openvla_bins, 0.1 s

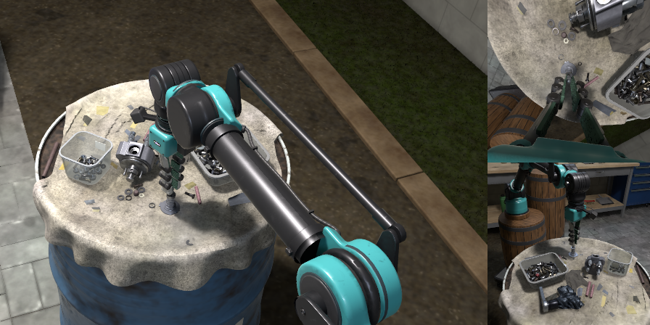R -149 42 1283, -11 72 69, 65 -48 60, 10. Camera 1009, 11 -72 -69

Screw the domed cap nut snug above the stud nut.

128 128 128 128 128 128 18
